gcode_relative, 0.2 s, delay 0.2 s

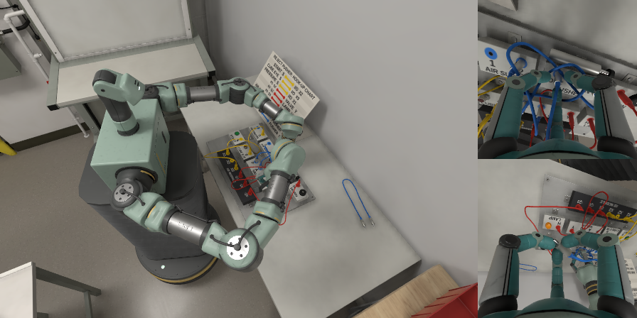R 488 -149 229, -6 13 -99, -7 99 13, 11, tips 0 -12 130, 15 8 130, -11 6 130. L 594 90 61, -2 4 -100, 93 -37 -3, 26, tips 0 21 146, 17 -10 145, -18 -11 145. Base. Camera 328 -582 1044, 5 57 -82, 100 -9 0

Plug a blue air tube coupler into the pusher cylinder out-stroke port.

T1 G91 G1 X0.0 Y0.0 Z0.0 A0.0 B0.0 C0.0 S0.0
T2 G91 G1 X-0.3 Y0.3 Z37.1 A-0.7 B-0.9 C0.1 S31.8
T2 M100 (thumb) 0.0 12.9 5.2
T2 M100 (index) 16.1 -8.8 7.7
T2 M100 (middle) -16.3 -9.5 9.0
